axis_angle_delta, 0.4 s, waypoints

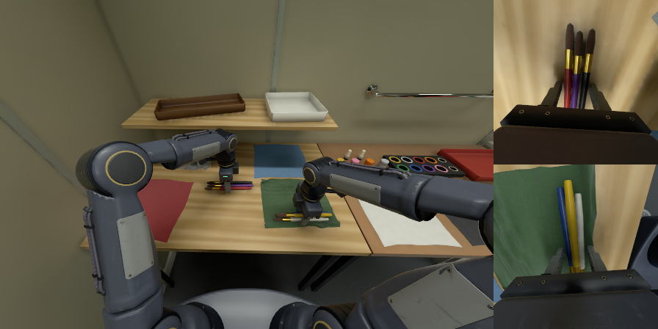R 370 -197 17, 0 0 -100, -100 -2 0, 45. L 519 76 15, 0 0 -100, 100 0 0, 54. Base. Head 0 42. Camera 56 -1 549, 74 0 -67, 0 -100 0

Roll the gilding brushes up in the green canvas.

right position: 0.0 0.0 0.0; gripper: 4.3
left position: 0.1 0.0 0.0; rotation: 0.40 0.91 -0.06 0.1; gripper: 4.8
base: 0.0 0.0 0.0
head: 0.0 0.1
